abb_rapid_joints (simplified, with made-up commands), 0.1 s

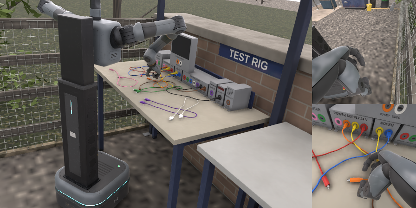R joints 94 66 -117 119 -137 45 -35, 483 -139 866, 8 47 -88, 79 -57 -23, 13, tips 17 25 108, 26 66 109, 6 44 74, -13 40 67. L joints 86 110 -107 120 -86 102 44, 281 438 992, 5 47 -88, 97 18 15, 18, tips 17 -22 108, 26 -71 109, 6 -44 74, -13 -41 66. Torso joints 676. Base. Camera -1252 -1207 1568, 79 46 -41, 53 -85 7
T_ROB_R: MoveAbsJ [93.9,66.4,-117.3,119.5,-136.7,45.4,-35.2], v10, fine, tool0;
T_ROB_R: g_MoveTo 13.0;
T_ROB_R: Set_thumb [17.1,25.4,107.7];
T_ROB_R: Set_index [25.7,66.3,109.5];
T_ROB_R: Set_middle [5.6,43.6,74.4];
T_ROB_R: Set_ring [-13.1,40.3,66.6];
T_ROB_L: MoveAbsJ [86.4,110.4,-106.8,119.9,-86.1,102.2,43.9], v10, fine, tool0;
T_ROB_L: g_MoveTo 18.3;
T_ROB_L: Set_thumb [17.2,-22.4,107.6];
T_ROB_L: Set_index [26.1,-70.7,109.0];
T_ROB_L: Set_middle [5.6,-43.6,74.5];
T_ROB_L: Set_ring [-13.1,-40.6,66.5];
Set_torso [676.5];
Set_base [0.0,0.0,0.0];

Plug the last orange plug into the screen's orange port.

T_ROB_R: MoveAbsJ [93.4,65.7,-117.0,119.1,-137.5,45.1,-35.0], v30, fine, tool0;
T_ROB_R: Set_thumb [17.0,25.6,107.7];
T_ROB_R: Set_index [25.5,66.4,109.4];
T_ROB_R: Set_middle [5.6,43.7,74.2];
T_ROB_R: Set_ring [-13.2,40.3,66.7];
T_ROB_L: g_MoveTo 18.4;
T_ROB_L: Set_thumb [17.3,-22.3,107.7];
T_ROB_L: Set_index [26.4,-70.7,108.9];
T_ROB_L: Set_middle [5.6,-44.0,74.2];
T_ROB_L: Set_ring [-13.4,-40.7,65.9];
